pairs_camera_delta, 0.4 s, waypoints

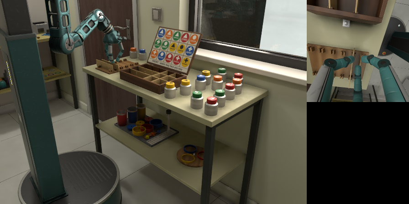R -216 -232 1544, 3 91 41, -93 18 -33, 21, tips 0 -19 152, 16 9 152, -16 9 153. Base. Camera 498, -1 -91 -42

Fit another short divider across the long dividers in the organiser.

position x=-65 y=-15 z=+46 rotation rx=-0.2 ry=-18.2 rz=-7.6 grip=+1 thumb thumb_x=+0 thumb_y=+0 thumb_z=+0 index index_x=+0 index_y=+0 index_z=+0 middle middle_x=+0 middle_y=+0 middle_z=+0
